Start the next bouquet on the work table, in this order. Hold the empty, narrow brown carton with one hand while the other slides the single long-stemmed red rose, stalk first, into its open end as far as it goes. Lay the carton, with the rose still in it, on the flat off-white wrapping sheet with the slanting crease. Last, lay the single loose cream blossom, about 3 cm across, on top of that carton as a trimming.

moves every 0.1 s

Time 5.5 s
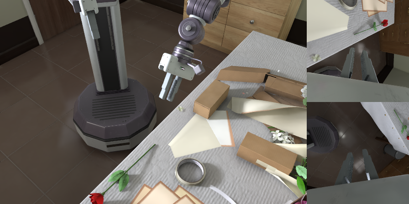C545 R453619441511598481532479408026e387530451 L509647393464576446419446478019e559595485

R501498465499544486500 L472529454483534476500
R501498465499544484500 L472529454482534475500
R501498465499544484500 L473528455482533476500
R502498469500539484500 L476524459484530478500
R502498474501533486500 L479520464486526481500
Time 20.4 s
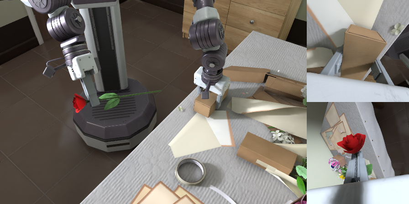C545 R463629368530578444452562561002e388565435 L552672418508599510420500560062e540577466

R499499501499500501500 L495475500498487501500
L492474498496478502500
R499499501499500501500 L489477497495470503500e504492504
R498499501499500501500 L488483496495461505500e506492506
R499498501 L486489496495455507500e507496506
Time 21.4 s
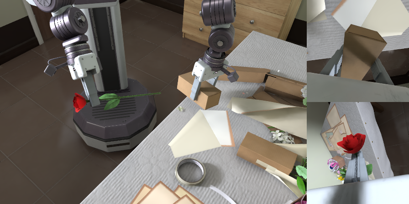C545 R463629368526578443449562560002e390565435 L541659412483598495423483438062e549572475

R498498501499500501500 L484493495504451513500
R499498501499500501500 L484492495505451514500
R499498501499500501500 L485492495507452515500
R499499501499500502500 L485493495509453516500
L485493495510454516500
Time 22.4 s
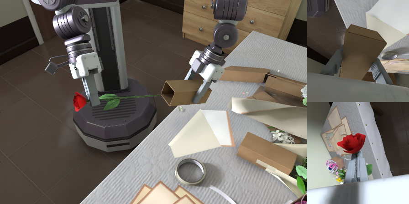C545 R463628368523578441446560559002e392564436 L530653407459589478545499411062e558582483

hold
hold
L499498501500501500500
hold
R501500502
R504501504499500500500
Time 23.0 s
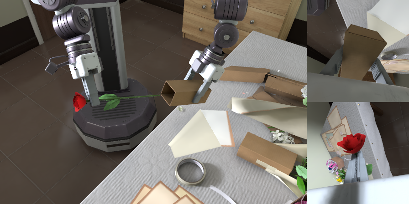C545 R463629368523578442446560559002e392564436 L529653407458588478545500411062e558583483

R510504507
R517507511
R524510514
R530513516e530506503
R533515518
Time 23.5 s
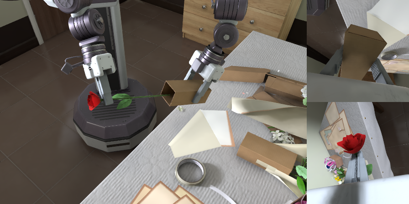C545 R471632372523577441446561558002e400566436 L529653407458588478545500411062e558583483

R534515518499500500500
R534515519
R533514518
R531514518
R528512516
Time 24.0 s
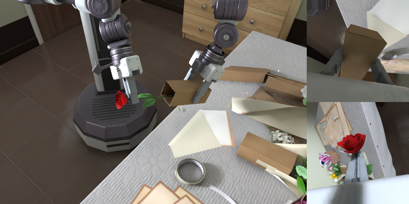C545 R489640381523577440446561558002e416571440 L529653407458588478545500411062e558583483

R522509513499500500500
R515506509
R507503506
R502500503
hold
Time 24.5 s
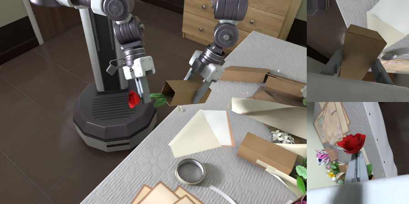C545 R497644385523577440446561558002e423573442 L529653407458588478545500411062e558583483

hold
hold
hold
R499498501
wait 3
R499499501
R501500502
R503501503
R504501504
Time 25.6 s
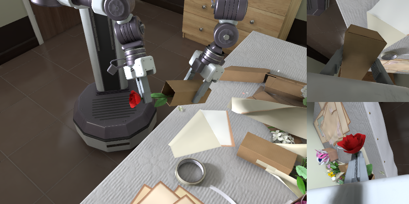C545 R497644385523577440446561558002e424574443 L529653407458588478545500411062e558583483

R504501504
R504501505
R504501504
R498499501
L497498501
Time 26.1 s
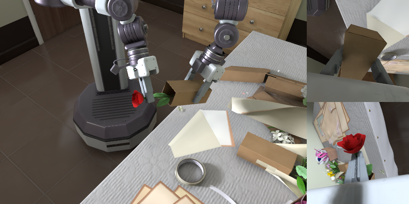C545 R499644386523577440446561558002e426574444 L530654407459588479545500411062e558583483

hold
L499499501
hold
hold
R499499501500500500516
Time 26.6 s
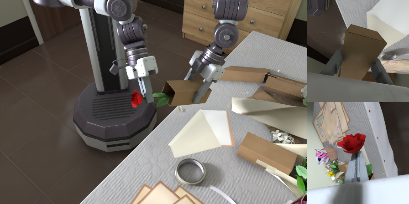C545 R499644386523577440446561558002e425574443 L530653407458588478545500411062e558583483

hold
hold
hold
R498498502
R497497502
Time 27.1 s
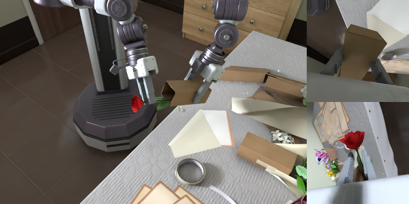C545 R499644386523577440446561558022e425574443 L530653407458588478545500411062e558583483

R496495503
R492490504
R488485506
R481481507 L501500500500499499500
R475481509500500500540 L504503498501498498500
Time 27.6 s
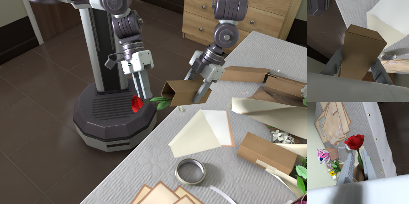C545 R495639387523576440446561557022e420570442 L530654407458588478545499411062e558583483

R467484509500500500540 L511508495502495497500
R461488508500500500540 L518513491503493496500
R460492506501500500540 L525517487504490495500
R462494505501500500540 L529521484504488494500
R471496504500500500540 L528522485504488492500
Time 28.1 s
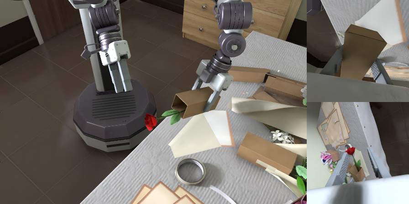C545 R478634390523577440446561558057e403566437 L540661401467592479556501417062e551584475

R480497503500500500540 L524522487505490491500
R490498503500500501538 L515520490506493491500e454506465
L508518493506496490500
L502516497506498490500
L498513499506499491500
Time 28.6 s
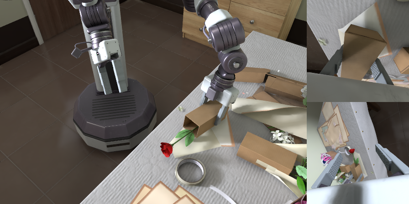C545 R473633391523577440446561557102e398565436 L547671396483597485565500424062e533587461

L496508500505499493500
L496504501503500495518
hold
hold
hold
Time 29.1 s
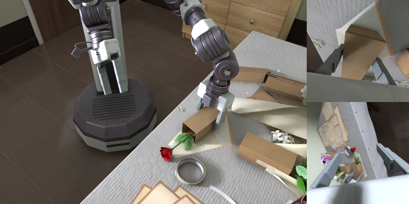C545 R473633391522577440445561557104e399565436 L547674395489599490565500424075e525590457

L498499503
hold
hold
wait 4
L498499504
hold
